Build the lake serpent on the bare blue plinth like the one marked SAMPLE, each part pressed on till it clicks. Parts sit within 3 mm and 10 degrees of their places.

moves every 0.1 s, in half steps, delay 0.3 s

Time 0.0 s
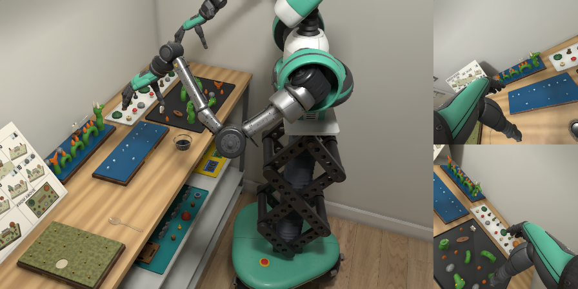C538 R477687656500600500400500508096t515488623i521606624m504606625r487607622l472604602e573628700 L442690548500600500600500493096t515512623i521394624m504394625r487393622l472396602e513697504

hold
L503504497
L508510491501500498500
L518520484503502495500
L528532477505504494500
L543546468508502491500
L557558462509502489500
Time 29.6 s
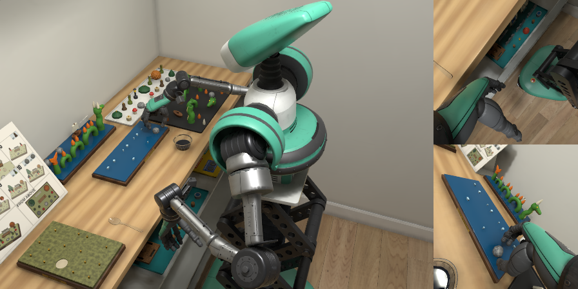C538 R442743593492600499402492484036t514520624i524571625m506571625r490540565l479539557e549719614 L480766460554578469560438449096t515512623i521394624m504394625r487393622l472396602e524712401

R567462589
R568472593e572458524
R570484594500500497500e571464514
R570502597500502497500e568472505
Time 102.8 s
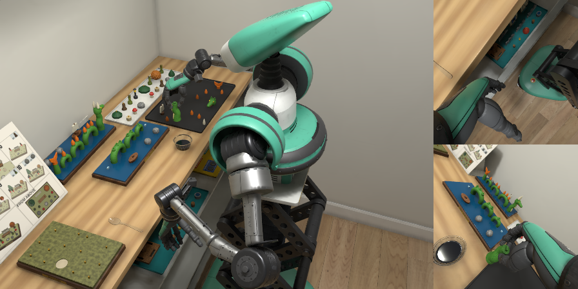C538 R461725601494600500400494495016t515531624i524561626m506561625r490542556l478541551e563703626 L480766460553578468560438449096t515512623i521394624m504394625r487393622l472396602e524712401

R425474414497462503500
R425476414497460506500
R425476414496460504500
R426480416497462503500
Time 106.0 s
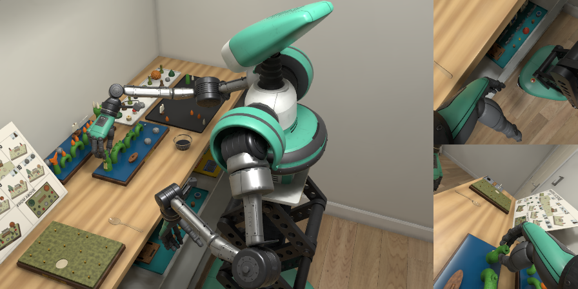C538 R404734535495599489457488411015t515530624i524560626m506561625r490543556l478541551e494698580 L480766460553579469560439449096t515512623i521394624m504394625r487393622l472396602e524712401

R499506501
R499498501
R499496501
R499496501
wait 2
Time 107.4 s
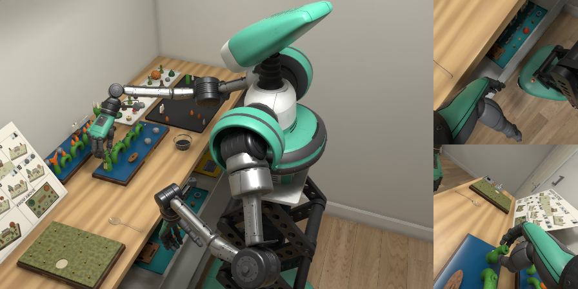C538 R404734535495599489457488411020t515528624i524562626m507563625r490543556l478541551e495698580 L480766460553578469560439449096t515512623i521394624m504394625r487393622l472396602e524712401

R500498500t500501500i499503500m500501500r500500503l501498503
R500490500m500501500r500498506l501498505
R503478500t500500501r500496505l500499504
R503460503r500498505l500500502
R507446510500502500500r500499503l500500502
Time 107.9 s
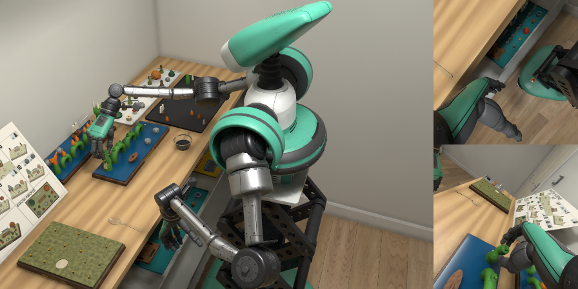C538 R403734536496599489457488411024t515527624i523566626m507566625r490543557l478541552e494698580 L480766460553578469560438449096t515512623i521394624m504394625r487393622l472396602e524712401

R521446527500510500500l501499503
R538458546501518499500t500498500i500502500m500502500r500500502
R557478568501528499500t500492500i500507500m500508500
R571492584501534499500t500492500i500507500m500508500l500500501e577542590
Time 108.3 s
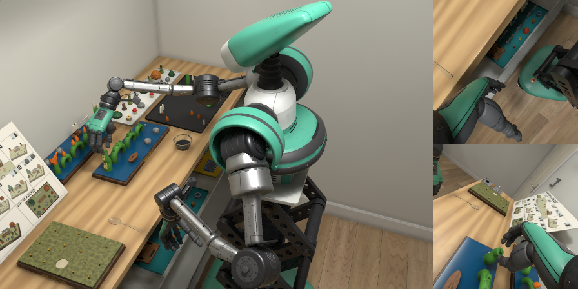C538 R404726536495599489456488411025t515527625i523567626m507567625r490540564l478540556e494697582 L480766460554578469560438449096t515512623i521394624m504394625r487393622l472396602e524712401

R578502594500538497500
R580506596501538496500
R578510594501538496500
R577512596501540496500
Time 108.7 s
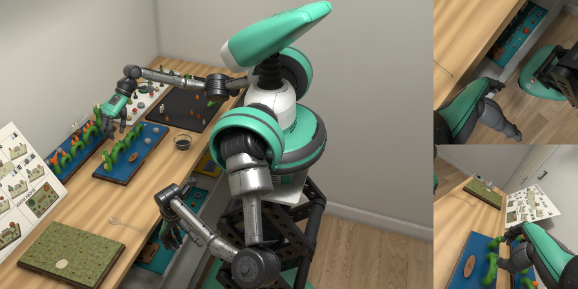C538 R415721550493599491439489421038t515521625i523573626m507573625r490540565l479539559e506704598 L480766460554578469560438449096t515512623i521394624m504394625r487393622l472396602e524712401

R577514596501540496500
R577514596503538497500
R578514594500538497500
R578516597500540497500
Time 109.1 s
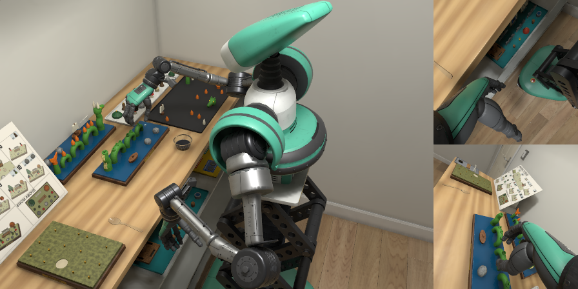C538 R432722571492600494419490443041t515519625i523575626m507575625r490540566l478539559e528710614 L480766460554578469560438449096t515512623i521394624m504394625r487393622l472396602e525712401

R577518596501540496500
R576520594501538496500
R570520589501536496500
R566518582500534497500e593416519
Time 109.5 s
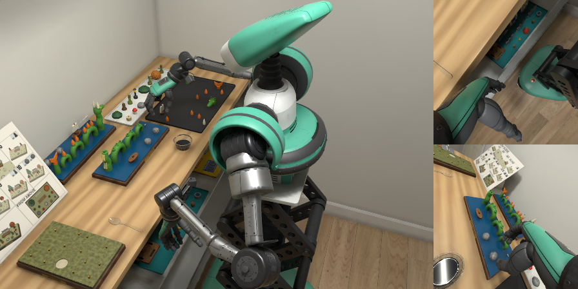C538 R450725592492600497405491469042t514519625i523575626m507575625r490540566l478539559e553707624 L480766460554578469560438449096t515512623i521394624m504394625r487393622l472396602e525712401

R558516572500530497500e578434507
R551516562501524499500e556502480
R548516562501524499500e549544464
R557520573501530496500e549552456
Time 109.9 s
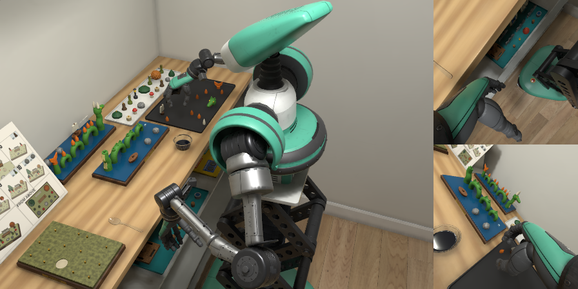C538 R465729611493600499400493497042t514519625i523575626m507575625r490540566l478539559e576693629 L480766460554578469560439449096t515512623i521394624m504394625r487393622l472396602e524713401

R568524587501536496500e552550450
R575528594500538497500e553544446
R578532594500538497500
R571532587501536496500
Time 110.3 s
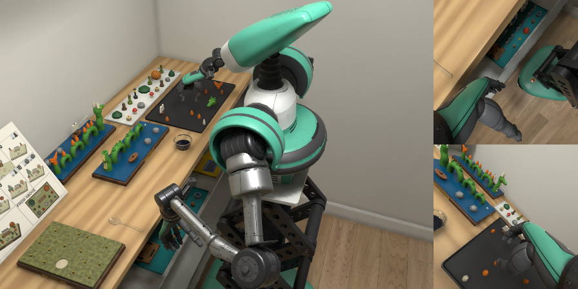C538 R475732623493600500401493513042t515519625i523575626m507575625r490540566l478539559e588697622 L480766460554578469560438449096t515512623i521394624m504394625r487393622l472396602e525712401

R560534573500530494500
R543528551500522497500
R524522530501512499500
R510514513501506499500
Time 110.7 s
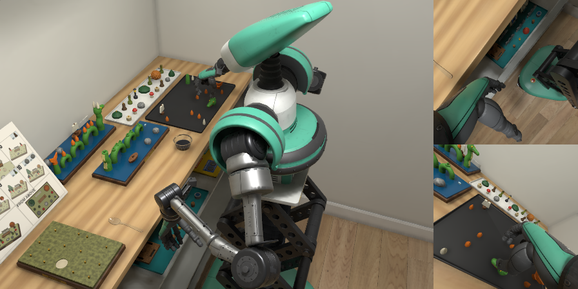C538 R493739645495600502410495542042t515519625i523575626m507575625r490540566l478539559e598705611 L480766460553578469560439449096t515512623i521394624m504394625r487393622l472396602e524712401

hold
hold
hold
R501506499499500499500
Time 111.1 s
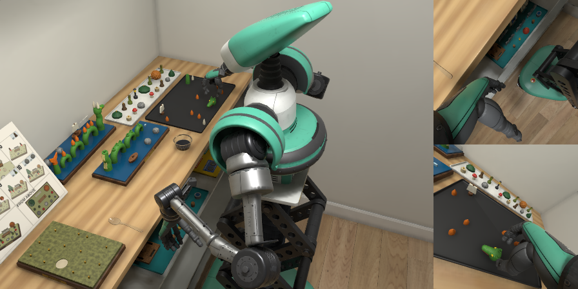C538 R499743652496600502414496552042t515519625i523575626m507575625r490540566l478539559e600707608 L480766460553578469560438449096t515512623i521394624m504394625r487393622l472396602e524712401

R501512499
R501522501
R501530501
R500532500
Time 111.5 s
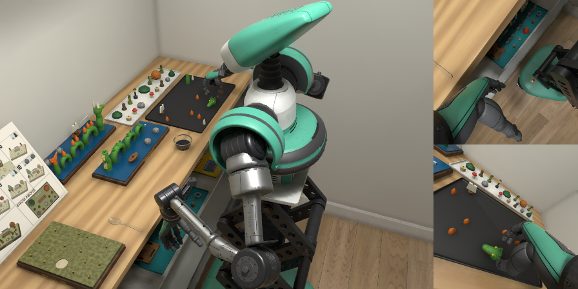C538 R499745652497600502415496552042t515519625i523575626m507575625r490540566l478539559e600707608 L480766460553578469560439449096t515512623i521394624m504394625r487393622l472396602e524712401

R501530499
R500522500
R500512500
R500504500
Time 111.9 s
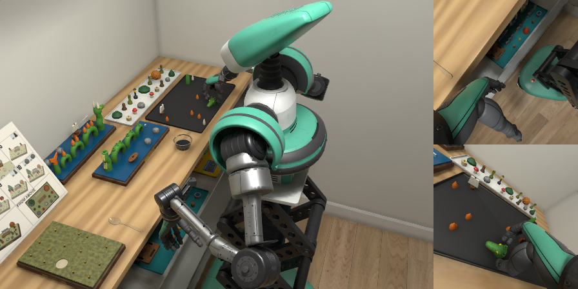C538 R499751652497600502415497552042t515519625i523575626m507575625r490540566l478539559e600709607 L480766460553578469560439449096t515512623i521394624m504394625r487393622l472396602e524712401

hold
hold
Rt500505500i500495500m500497500
Rt500507500i500493500m500495500
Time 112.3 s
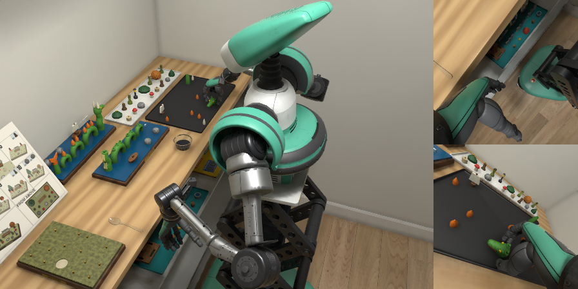C538 R499754652497600502415497552042t515519625i523575626m507575625r490540566l478539559e600709606 L480766460553578469560438449096t515512623i521394624m504394625r487393622l472396602e524712401

Rt500507500i500493500m500495500
Rt500506500i500492500m500495500
Rt500502500i500492499m500495500
Rt500500499i500498499m500495500
Rm500494500
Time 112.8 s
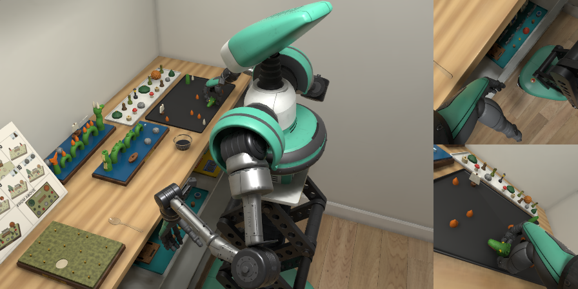C538 R499754652497600502415497552030t515525625i523569626m507571625r490540566l478539559e600709606 L480766460553578469560438449096t515512623i521394624m504394625r487393622l472396602e524712401

Rm500497499
R500498500t501513497i499492498m499496498l501501499
R500496500t502523494i499488497m499493496r500500497l501501498
R500492500t502521495i499489497l501500497
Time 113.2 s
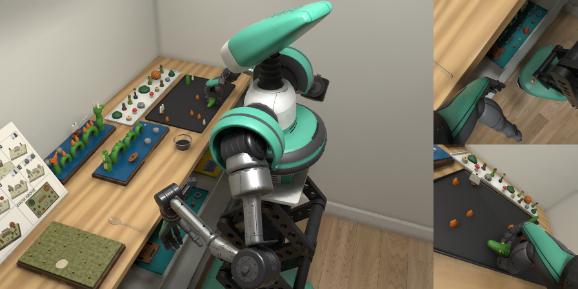C538 R499754652497600502415497552028t514523625i524566626m507565626r490540566l478539559e600709606 L480766460553578469560438449096t515512623i521394624m504394625r487393622l472396602e524712401

R500486500t502522494i498488497m500492497r500500497l501500497
R500484500r500500497
R500484500r500500497l500500498e501486510
R500484500r500500497l500500498e501488510
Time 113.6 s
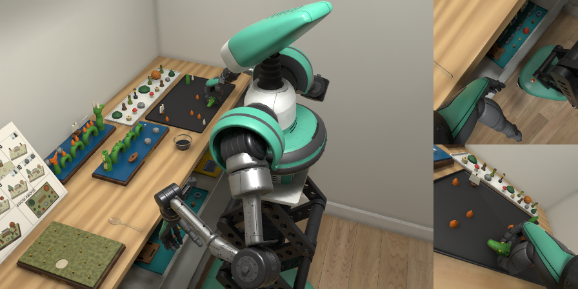C538 R499753652497600502415497552024t514526624i524565626m506565625r490540563l479539557e600709606 L480766460553578469560438449096t515512623i521394624m504394625r487393622l472396602e524712401

Re499496504
R500496500499500499500r500501497l500501498
hold
hold
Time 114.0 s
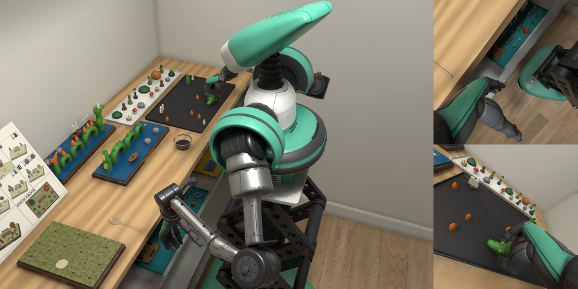C538 R499749653497600502415496552024t514526624i524565626m506565625r490540560l479539554e600707608 L480766460553578469560439449096t515512623i521394624m504394625r487393622l472396602e524713401

R491496489r500501499l500501499
R480490475500498500500
R464482456
R449476438499498501500r499501499l500501499
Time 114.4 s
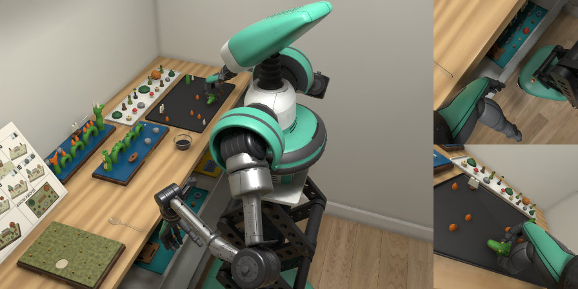C538 R499749652498600501415497552024t514526624i524565626m506565625r490540557l479540552e600707608 L480766460553578469560438449096t515512623i521394624m504394625r487393622l472396602e524713401

R437472424499496501500t502522494i498487496m500491497
R432470416499496501500t503525492i498485495m500490496r500502499
R429470413499496501500t503528491i498484494m499488495
R429470413499496501500t503529490i498483494r500501500
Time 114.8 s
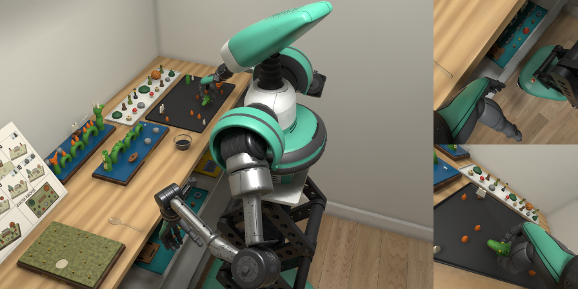C538 R492746643497600501414497551024t514526624i524565626m506565625r490541557l478542551e596707611 L480766460553578469560438449096t515512623i521394624m504394625r487393622l472396602e524713401

R429472413497496503500e421510526
R430474414497496503500t504529490e412530509
R429474413497494503500e402542494
R427474411
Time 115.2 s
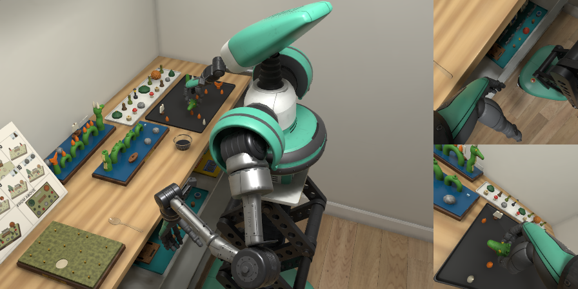C538 R476739625497600501413497549024t513526624i524564626m506564625r490543556l478542551e584706619 L480766460553578468560439449096t515512623i521394624m504394625r487393622l472396602e524713401

R427476411499496501500
R427478411497496503500
R427478411497494503500t505525492i497485495m501490496
R429480413t505523494i497486496m501492497
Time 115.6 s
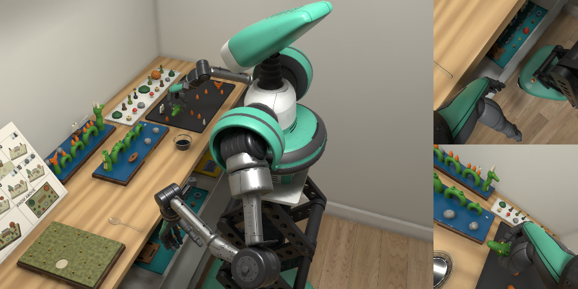C538 R461734606496600499411496546023t513526624i525564626m505564625r490543556l478542551e563714619 L480766460553578468560438449096t515512623i521394624m504394625r487393622l472396602e524712401

R429482413499496501500t504521494i497487496m500493497
R427482411497496503500t503522493m500492497
R427484411499496504500t503525492i498485495m500491497
R427486411500496503500t504528491i498483494m500489496
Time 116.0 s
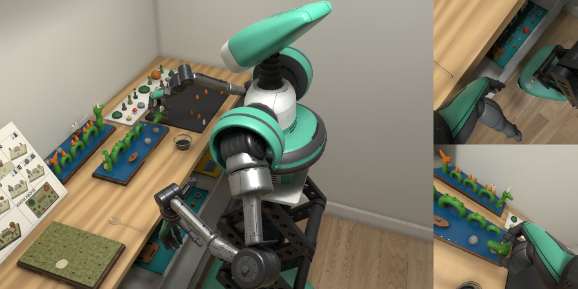C538 R445729586495600498410496543024t514526624i524565626m506564625r490543556l478542551e539719610 L480766460553578468560438449096t515512623i521394624m504394625r487393622l472396602e524712401

R427486411499496501500t504529490m499488495
R427486411497496503500e426466450
R427488411497496503500i496483493e430456457
R429490413497496503500e437460447
